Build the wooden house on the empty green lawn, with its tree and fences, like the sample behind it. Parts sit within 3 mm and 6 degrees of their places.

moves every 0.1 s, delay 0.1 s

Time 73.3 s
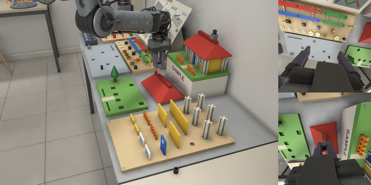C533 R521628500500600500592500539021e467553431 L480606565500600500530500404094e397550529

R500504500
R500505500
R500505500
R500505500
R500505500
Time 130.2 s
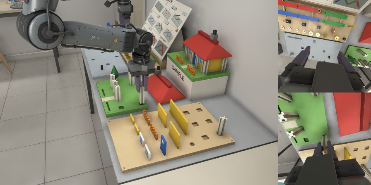C533 R501634458500600500596500530019e436549402 L480606565500600500530500404094e397550529

hold
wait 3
R500501499
R501503499500499501500
R500505500500497501500
R500505501500499500500
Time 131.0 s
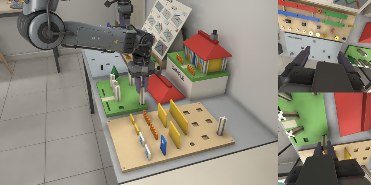C533 R501635458500600500595500531019e436549403 L480606565500600500530500404094e397550529

R500505500500502500500
R500506500500503500500
R500505500500501500500
R500504499500499500500
R500502500
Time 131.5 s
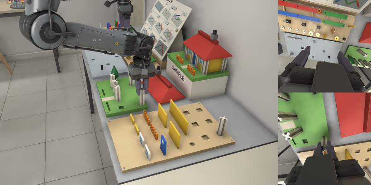C533 R501638458500600500596500530019e437550404 L480606565500600500530500404094e397550529

hold
hold
hold
R500500500500500500512
hold
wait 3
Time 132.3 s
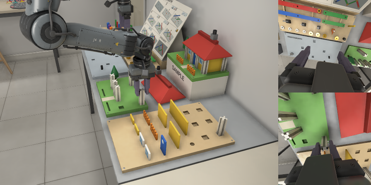C533 R501639458500600500595500530031e437550404 L480606565500600500530500404094e397550529

hold
R500495500
R500487500
R504477497
R512466492
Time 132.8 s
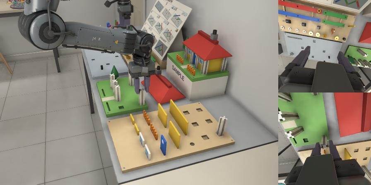C533 R501634458500600500595500530031e436549403 L480606565500600500530500404094e397550529

R524465485
R535474477
R542484472
R545490471
R546495471
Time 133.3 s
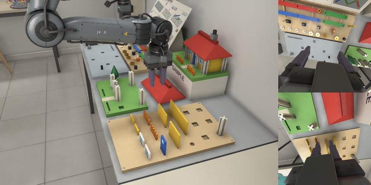C533 R518620447500600500595500530031e436550410 L480606565500600500530500404094e397550529

R546498470
R546500470
R546502469
R545504470
R545506470
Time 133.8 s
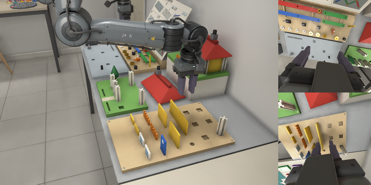C533 R544620430499600500595501530031e453554419 L480606565500600500530500404094e397550529

R545508470
R545510470
R540512473
R533514478
R523514485
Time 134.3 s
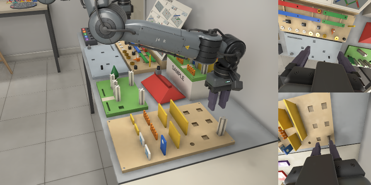C533 R567626415499600500595501530031e478551416 L480606565500600500530500404094e397550529

R512511492500501499500
R504509497
R501507499
R501504500
hold
